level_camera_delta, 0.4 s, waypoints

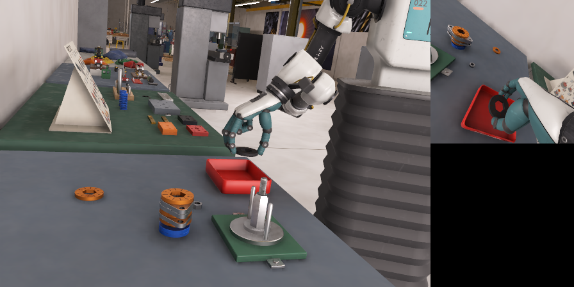R 101 238 917, -1 100 0, -99 -1 -14, 50, tips 15 14 124, 24 79 126, 6 79 125, -10 43 56, -22 42 51. Base. Camera 333, 3 25 97, 99 -11 0

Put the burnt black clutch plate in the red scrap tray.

R501516503501508500485t501512498i499494500m500493498r500499500l501499501 B500500500
